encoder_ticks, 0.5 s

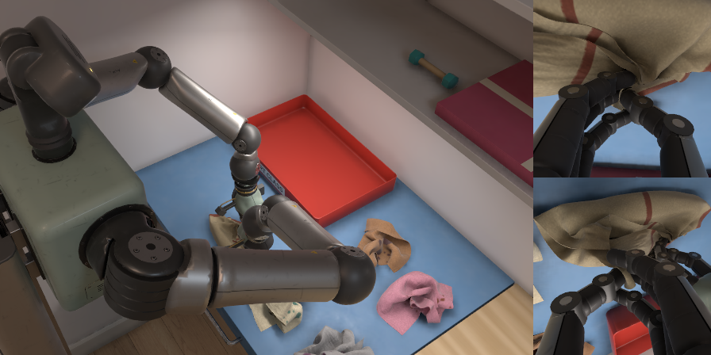R joints 71 26 -108 105 -39 -28 65, 458 25 88, 22 38 -90, -3 92 39, 0, tips 0 -5 143, 23 -5 143, 0 11 149, -23 -7 143. L joints 74 23 -113 81 -57 -10 55, 509 131 21, 0 -3 -100, 5 100 -3, 0, tips 0 7 145, 23 3 144, 0 -9 149, -23 7 143. Torso joints 871. Base. Camera -91 -763 1349, 41 55 -73, 81 -59 1
2857,2347,814,3240,1603,1730,2784,0,0,-5,143,23,-5,143,0,11,149,-23,-7,143,2886,2311,762,2966,1396,1938,2669,0,0,7,145,23,3,144,0,-9,149,-23,7,143,871,0,0,2048

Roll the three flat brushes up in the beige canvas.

2857,2348,813,3241,1603,1729,2784,0,0,5,138,23,-5,143,0,-4,143,-23,-8,143,2900,2383,777,3075,1411,1894,2696,0,0,-7,138,23,5,143,0,5,143,-23,7,143,871,0,0,2048
